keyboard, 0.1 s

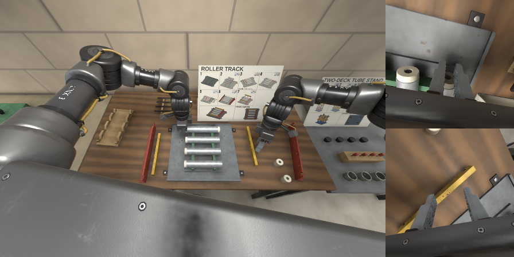R 314 588 283, -4 96 -27, -45 -26 -85, 48. L -49 612 386, 0 100 0, 1 0 100, 16. Base. Head 10 57. Camera 662, 0 84 54, 100 0 0

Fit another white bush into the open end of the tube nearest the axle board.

R> d10 r1 s7 k1 e1 l4
